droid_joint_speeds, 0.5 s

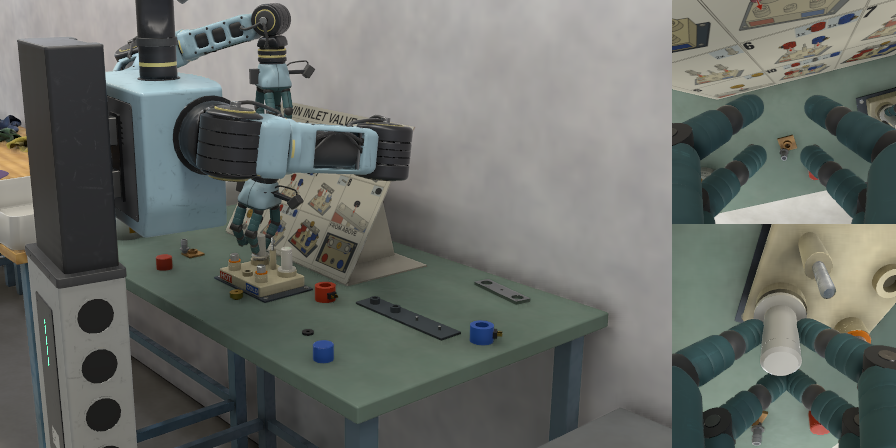R joints 82 3 -94 107 -96 76 74, 267 122 841, -12 19 -98, -86 -50 1, 15, tips 19 -18 131, 19 14 131, -19 7 130, -19 -4 130. L joints 114 69 -90 114 -73 106 -52, 402 284 1033, 0 0 -100, -17 -99 0, 24, tips 19 20 131, 19 -20 131, -19 -19 131, -19 19 131. Torso joints 623. Base. Camera -462 -1439 1354, 49 83 -27, 86 -51 -1

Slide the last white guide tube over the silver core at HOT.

[0.00, 0.00, 0.00, 0.00, 0.00, 0.00, 0.00, 1.00, 0.000, 0.000, 0.000, 0.000, 0.000, 0.000, 0.000, 0.000, 0.000, 0.000, 0.000, 0.000, 0.00, 0.00, 0.00, 0.00, 0.00, 0.00, 0.00, 0.79, 0.000, 0.000, 0.000, 0.000, 0.000, 0.000, 0.000, 0.000, 0.000, 0.000, 0.000, 0.000, 0.000, 0.000, 0.000, 0.000]
